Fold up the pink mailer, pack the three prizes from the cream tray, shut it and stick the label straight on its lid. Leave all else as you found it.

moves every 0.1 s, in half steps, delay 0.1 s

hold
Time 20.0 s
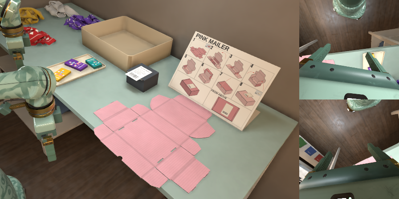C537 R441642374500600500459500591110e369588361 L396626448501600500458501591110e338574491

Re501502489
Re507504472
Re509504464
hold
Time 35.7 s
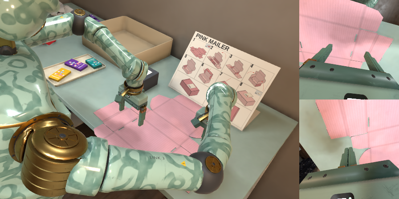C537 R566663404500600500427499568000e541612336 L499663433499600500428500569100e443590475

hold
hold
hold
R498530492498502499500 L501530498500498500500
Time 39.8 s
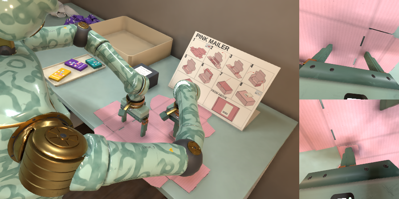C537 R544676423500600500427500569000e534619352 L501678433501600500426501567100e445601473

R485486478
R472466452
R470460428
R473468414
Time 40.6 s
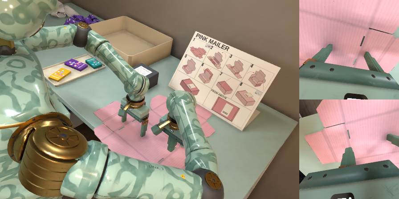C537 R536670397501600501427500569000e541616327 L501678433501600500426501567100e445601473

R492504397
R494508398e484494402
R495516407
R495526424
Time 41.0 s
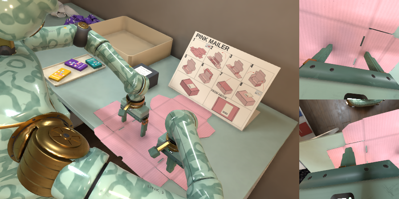C537 R534671376500600501427500569000e539615306 L501678433501600500426501567100e445601473

R496534454
R499536481
R500532496
R500524500
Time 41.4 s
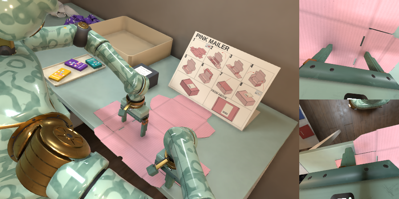C537 R533678368500600500427500569000e536615296 L501678433501600500426501567100e445601473

R502512501
hold
hold
R495502509
R489498515500498500500
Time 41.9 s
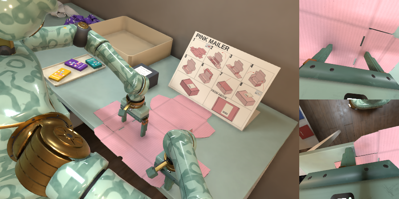C537 R533680368500600500427500569000e535617296 L501678433501600500426501567100e445601473

R490488513
R496478507
R494470506500500500500
R492466509
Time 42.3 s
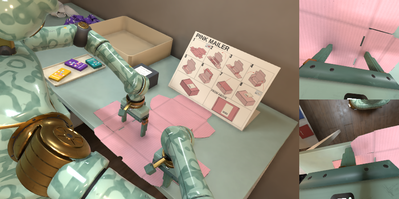C537 R531677369500600500427500568000e536616298 L501678433501600500426501567100e445601473

R487462515
R482462520
R477466524
R473474528
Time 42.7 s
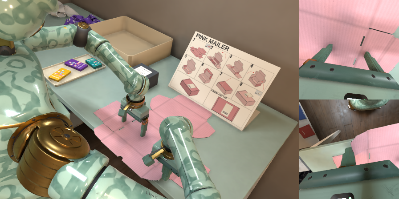C537 R529670371500600499427501568000e538613300 L501678433501600500426501568100e445601473

R463484537
R457496544
R453510547
R457526544
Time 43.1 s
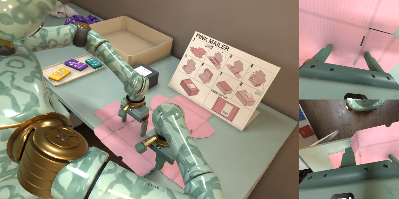C537 R523664377500600499427501568000e540612308 L501678433501600500426501568100e445601473

R461524536
R466528531
R472534525
R479536520
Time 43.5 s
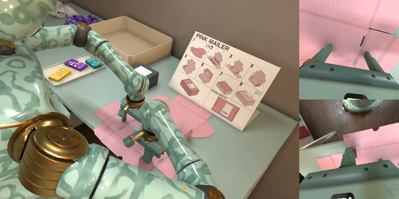C537 R514670385500600499427501568000e540617318 L501678433501600500426501568100e445601473

R486532513
R492524509e490524506
R498516503
R503506504500498500500
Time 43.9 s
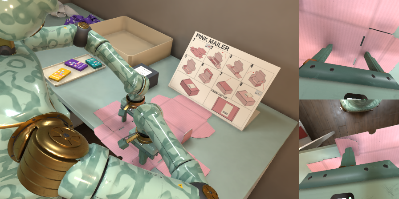C537 R511676388500600499427500568000e539622322 L501678433501600500426501568100e445601473

R521486519500488500500
R541464537502476501500
R545460542502466501500
R536470534503464499510
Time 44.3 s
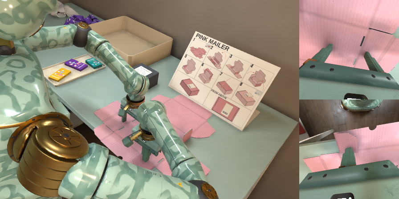C537 R515674392500600500421500562000e539621324 L501678433501600500426501568100e445601473

R521486528504464500507
R508498518506464501500 L494510499
R501502514509464500509 L480484498
R499502513509464500517 L458458497499502502477
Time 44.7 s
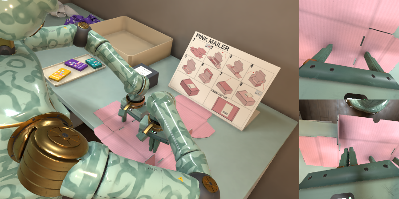C537 R520670398499600503408498539004e539620327 L501678433501600500426501568100e445601473

R497500514509464500500 L428454501
R497502514509464500508e491520500 L404472503500502500470
R498502515507464499500e490522501 L393490506
R499502513506464501508 L392498508499500502474
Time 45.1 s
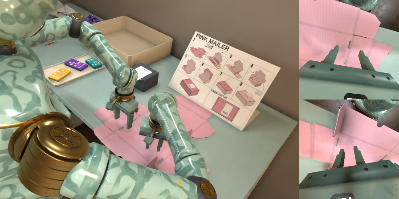C537 R520670401497600508401496513029e538623327 L488671433501600500427501568049e437594480

R499502513508464502500 L399506507
R498504512508464502508 L410516504501500503477
R498502512507464499500 L442528502
R499502513507464499508 L471536502e483532506
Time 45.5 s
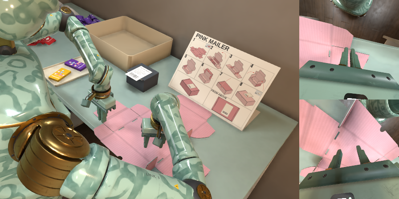C537 R520671404493599512401495486045e536626327 L467672434501600500427501568000e425594488

R498502515509466500500 L491532500
R497504514508464502508 L497524501
R498502512508464502500
R498502512509464500508
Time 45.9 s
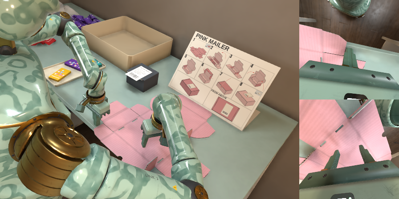C537 R519671407489598515408496461061e535629328 L464679435500600500427500568000e423599488

R498502512509464500500
R498502512507464499508
R498506512506466501500
R499514511506470501507
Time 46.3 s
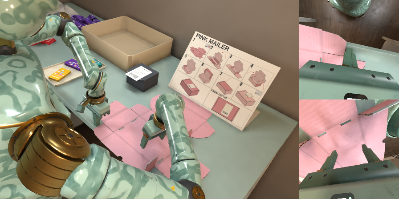C537 R519672410484597517421498438077e534630329 L464679435500600500427500568000e423599488

R499526506504482500500
R499534502503492499500
R499530502
R500522500
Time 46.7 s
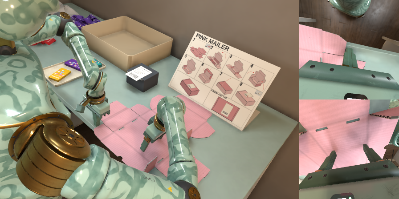C537 R519677411481597518432500427084e532634330 L464679435500600500427500568000e423599488

R500516500500500500500e491514500
R499520497
R499522497
hold
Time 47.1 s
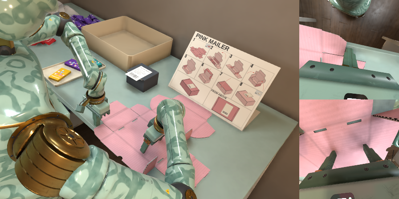C537 R519678412481596518432500427084e531635330 L464679435500600500427500568000e423599488

hold
L506502494
R499520497 L511498488
L513490489
L510478494
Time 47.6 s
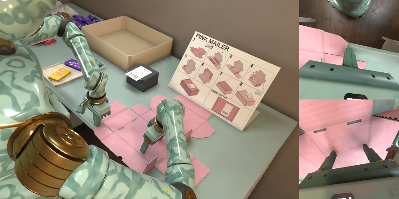C537 R519678411481597518432500427084e531635330 L465679434499600500427499568000e424599488

R498520499 L513468493
L517462491
L521460487
L526462482
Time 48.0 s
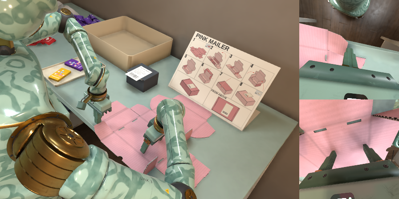C537 R519678411481597518432500427084e531635330 L466672433499600501427499568000e426595487

L531466478
L535474474
L545484466
L548496460
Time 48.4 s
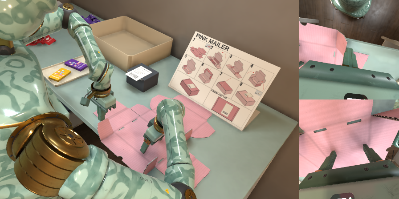C537 R519678411481597518432500427084e531635330 L471665428499600500427499568000e430589485

L546504459
L542512462
L539520464
L537528468
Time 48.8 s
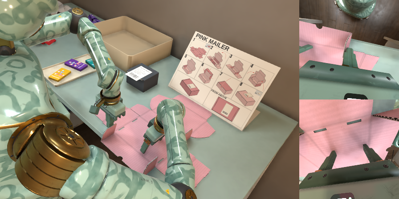C537 R519678411481596518432500427084e531635330 L480667420499600500427499568000e441590477

L528534475
L522538481
L514532487
L508524493
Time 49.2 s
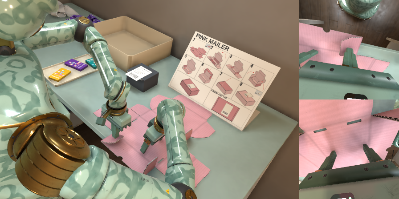C537 R519678411481596518432500427084e531635330 L485674415500600500427499568000e447595471

L505516498
L503508499
L503488499503498495500
L503470499508498491500
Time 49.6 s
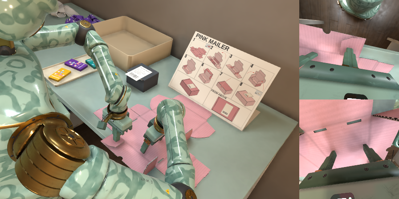C537 R519678411481596518432500427084e531635330 L486676414500600500427500568000e448598470

L504462497513500489500
L502466497514500487540e511468488
L496476495515500486540
L488484498516500484540
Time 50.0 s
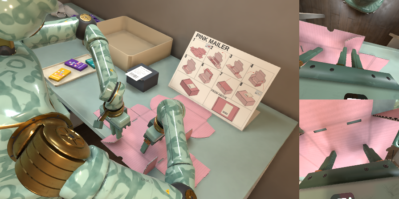C537 R519678411481596518432500427084e531635330 L486670414508599508427500568016e449591469

L472486509519500483520
L459486520519500483495
L454490520515500486500
L461496517512500491500
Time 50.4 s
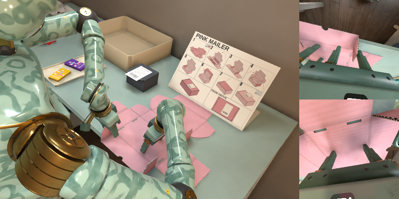C537 R519678411481596518432500427084e531635330 L480666415520596521427501568051e451585467

L476500510507500495500
hold
hold
L502500501500500500460
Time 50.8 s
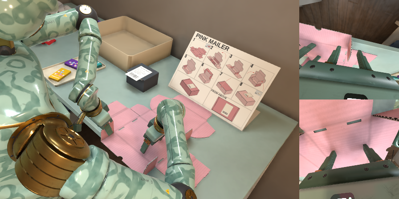C537 R519678411481596518432500427084e531635330 L475666417525593526427501568051e451582466

L502500501500500500460
L502500501499500502467
hold
L502500501500500500500
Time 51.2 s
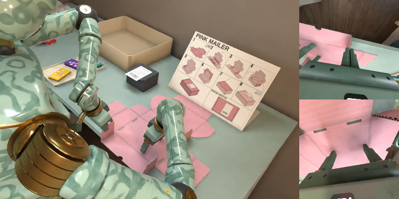C537 R519678411481596518432500427084e531635330 L475666417524594526427500568002e451582466

hold
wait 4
L504500500
hold
hold
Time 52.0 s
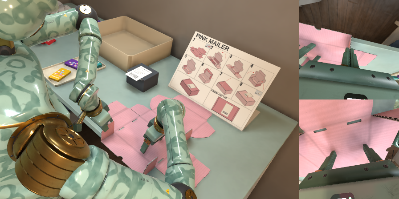C537 R519678411481597518432500427084e531635330 L475666417524594526427500568002e451582466

hold
L508496507490500510505
L514492512479500520500
L513490517472500525500
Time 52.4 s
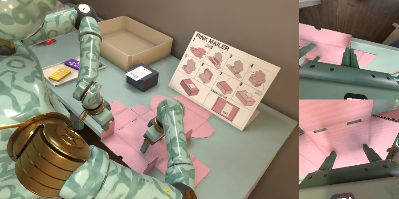C537 R519678411481596518432500427084e531635330 L476665418519596521427499568002e450582468

L515490518473500524500
L517492519473500524500
L517494519472500525500e472528525
R498520499 L519496520473498524500
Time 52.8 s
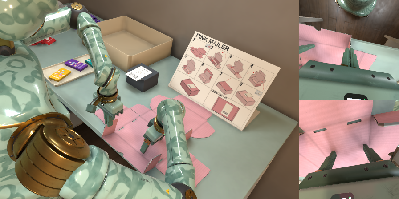C537 R519678411481596518432500427084e531635330 L478663421500600501427500569002e441585477

L519498520475498525500
L519502520475500525500
L519504520475500525500
L519508520475498525500
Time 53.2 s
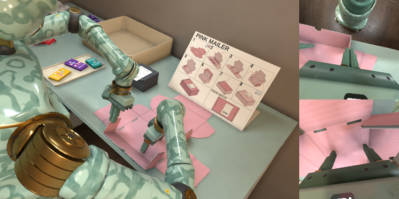C537 R519678412481597518432500427084e531635330 L481661424481596480427500569002e438590479

L519510520476498523500
L517514519479500520500
L517516519485500514500
L516518521492500507500
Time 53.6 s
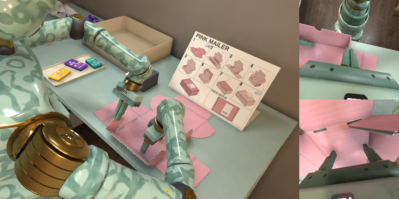C537 R519678412481597518432500427084e531635330 L485661427465586463427500569002e440596477

L516520521
L518522521
L518524521505500498500
L518526521
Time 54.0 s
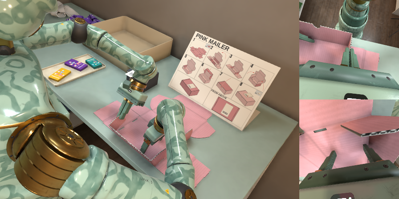C537 R519678412481597518432500427084e531635330 L488663430463584459427501568003e442598475

L517528523505500498505
L516530521
L513530519
L509526512
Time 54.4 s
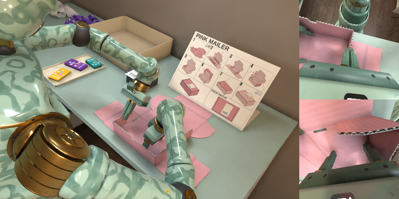C537 R519678412481597518432500427084e531635330 L491667434463584460427500568003e444601473

L506520510503500499532
L502516505
hold
hold
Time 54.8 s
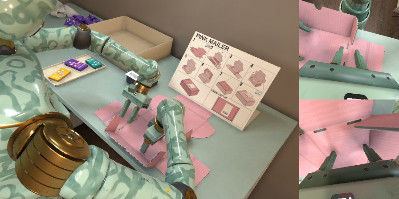C537 R519678412481597518432500427084e531635330 L492670436463584460427500568035e445603472

L502498501503500499500
L504484505509500492500
L508470509517500482500
L510468524522500478497
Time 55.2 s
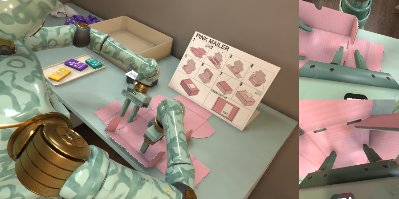C537 R519678412481597518432500427084e531635330 L492668436466586463427500568035e444601473

L510476540524500477500
L510494568526500478495
L511512591524500477500
L510526604523500479495
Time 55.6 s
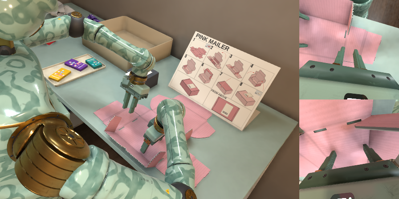C537 R519678412481596518432500427084e531635330 L494664446483597482427500568027e439594479

L509530602523500479500
L509538590521502482495
L507544573518502485500
L504546546510500490495
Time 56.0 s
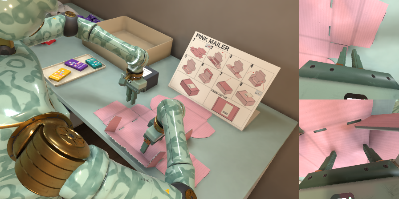C537 R519678412481597518432500427084e531635330 L496671466496600497427500568017e431596484

L503542520
L502534505501500498497
L502526501
L500514500500500500497
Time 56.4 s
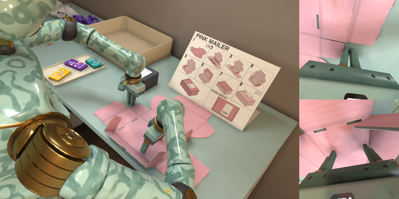C537 R519678412481597518432500427084e531635330 L497678470500600500427500568008e429601484

hold
hold
L509506492
L520500481
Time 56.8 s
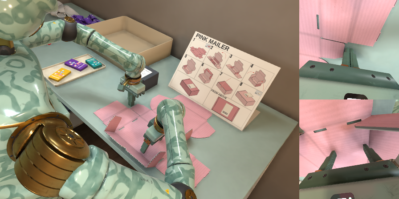C537 R519678412481597518432500427084e531635330 L497678470501600500427501568000e429602484

L521490482
L513480489
L512468486
L515464486
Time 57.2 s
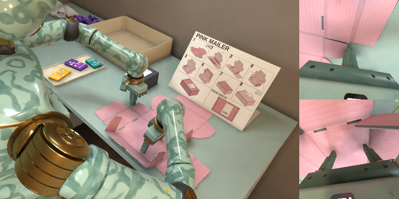C537 R519678411481597518431500427084e531635330 L499676469499600501427499568000e432601483

L520462481
L524464477
L529468473
L534476469
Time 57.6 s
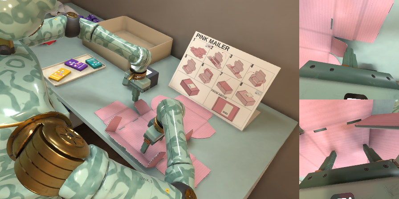C537 R519678411482597518431500427084e531635330 L501667466499600501427499568000e434596482

L541486459
L548498456
L547504458
L542514462
